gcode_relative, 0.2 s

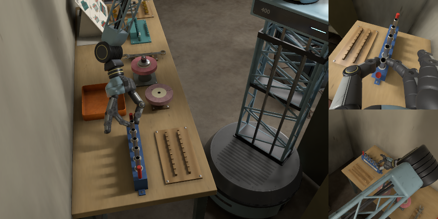R 719 -247 977, 29 68 -67, 93 -37 2, 10, tips 0 -18 175, 30 99 175, 0 15 177, -30 96 176. Camera 1247 427 1884, -51 -48 -71, -68 73 -1

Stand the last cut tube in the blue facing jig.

G91 G1 X0.2 Y-0.3 Z1.3 A0.0 B0.0 C0.0 S0.0
